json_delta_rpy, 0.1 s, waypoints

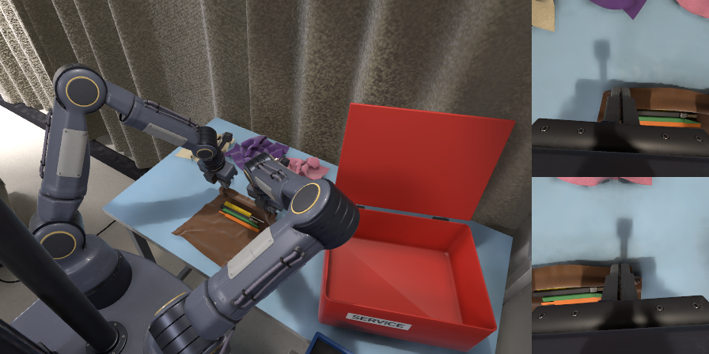R 497 -115 65, 26 0 -96, 1 -100 0, 2. L 497 64 69, 27 0 -96, 1 -100 1, 2. Base. Camera -55 -451 868, 58 38 -72, 55 -84 0

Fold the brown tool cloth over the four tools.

{"right": {"position": {"x": 7.9, "y": 0.0, "z": -2.4}, "rotation": {"roll": -0.3, "pitch": 2.0, "yaw": 0.0}, "grip": 0.01}, "left": {"position": {"x": 8.3, "y": -0.2, "z": -1.9}, "rotation": {"roll": 0.0, "pitch": -0.8, "yaw": 0.0}, "grip": 0.01}, "base": {"forward": 0.5, "left": 0.0, "turn_left": 0.0}}
